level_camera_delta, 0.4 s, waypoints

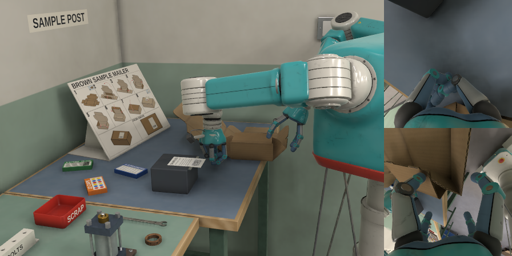R 275 479 1360, -49 87 -7, 47 19 -86, 106, tips 0 -59 124, 60 0 123, 0 60 123, -60 0 123. L 49 547 1321, 0 100 -10, -99 1 15, 0, tips 0 -25 78, -14 0 92, 0 1 107, -98 0 107. Base. Camera 554, -1 30 95, 100 4 0

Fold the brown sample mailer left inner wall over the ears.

R499500501500500499498t500502500i500500500m500499500r500500500 L501497499501501500500t500501508i496500489m500511488r498500497 B500500500
